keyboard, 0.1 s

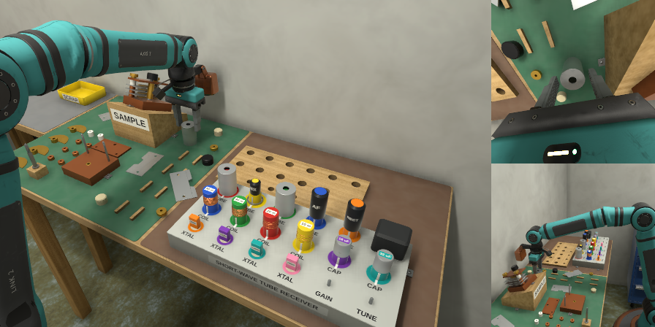R -182 534 929, 0 100 0, -87 0 49, 57. Camera 598, -1 59 81, 100 1 0

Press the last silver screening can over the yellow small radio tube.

> f2
